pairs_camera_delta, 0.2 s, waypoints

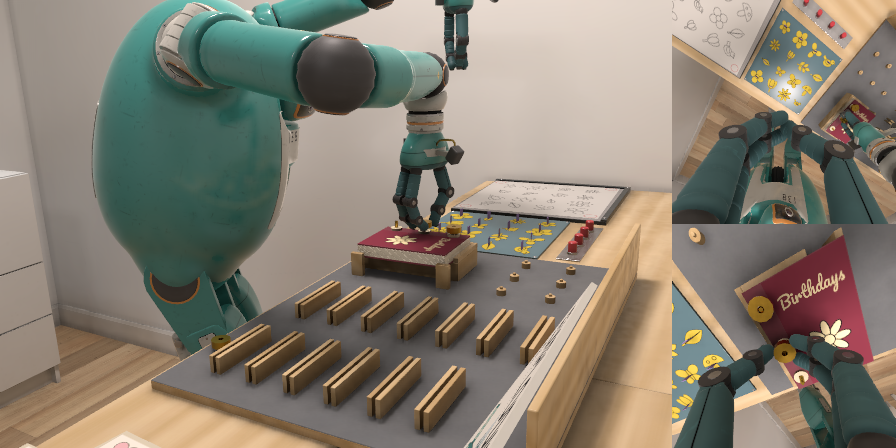R 149 -8 1099, 4 97 26, -81 18 -55, 18, tips 0 -19 145, 12 14 146, -12 17 147. L 231 -307 1243, 5 96 26, 1 26 -96, 0, tips 0 5 144, 12 -4 147, -12 -4 147. Base. Camera 375, -5 -96 -26

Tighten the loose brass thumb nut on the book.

R: position x=+1 y=+0 z=+0 rotation rx=+1.1 ry=+27.3 rz=+6.9 grip=-18 thumb thumb_x=+0 thumb_y=+11 thumb_z=-4 index index_x=+0 index_y=-6 index_z=-2 middle middle_x=+0 middle_y=-8 middle_z=-3 | L: position x=+0 y=-1 z=+0 rotation rx=+0.0 ry=+0.0 rz=-0.1 thumb thumb_x=+0 thumb_y=-1 thumb_z=-1 index index_x=+0 index_y=+3 index_z=-1 middle middle_x=+0 middle_y=+3 middle_z=-1
